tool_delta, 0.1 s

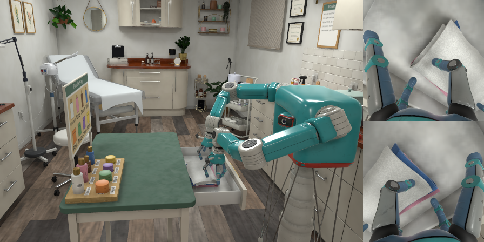R 155 659 1464, -11 99 -2, 99 11 9, 48, tips 0 -31 123, 93 0 111, 0 30 123, -95 0 110. L 172 658 1257, -11 99 0, -99 -11 -9, 48, tips 0 31 123, 95 0 109, 0 -30 123, -94 0 110. Base. Camera 1426, 1 29 96, 100 -2 0

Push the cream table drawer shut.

R501501495496501500499t500501500i503500498m500500500r498500499 L500499495504500500498t500499500i501500499m500500500r498500498 B500500500
